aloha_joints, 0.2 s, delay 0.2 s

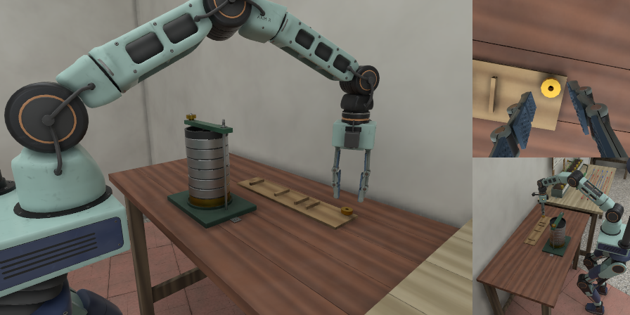R joints 9 55 -14 65 14 61 -49, 641 -177 74, 0 0 -100, 42 -91 0, 46. Torso joints 320. Base. Camera -24 -561 373, 59 76 -27, 79 -62 -2
[0.150, 0.967, -0.252, 1.128, 0.236, 1.069, -0.848, 0.33, 0.320, 0.000, 0.000, 0.000]

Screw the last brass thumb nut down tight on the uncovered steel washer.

[0.144, 0.977, -0.259, 1.137, 0.248, 1.052, -0.803, 0.31, 0.320, 0.000, 0.000, 0.000]
